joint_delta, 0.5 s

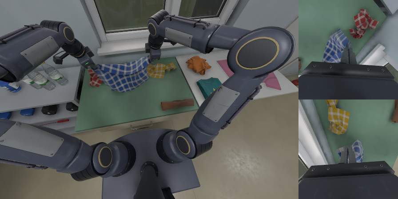R joints -9 23 18 85 -34 65 -54, 532 -117 1035, 33 4 -94, -94 4 -33, 3. L joints 4 17 16 86 -27 63 -49, 534 219 1035, 33 -6 -94, 87 42 28, 2. Torso joints 435. Base. Head -10 60. Camera 38 -11 1432, 49 -9 -87, -18 -98 0

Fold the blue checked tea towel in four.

R493464494626497468552498 L487458481628474471592498 B500500500
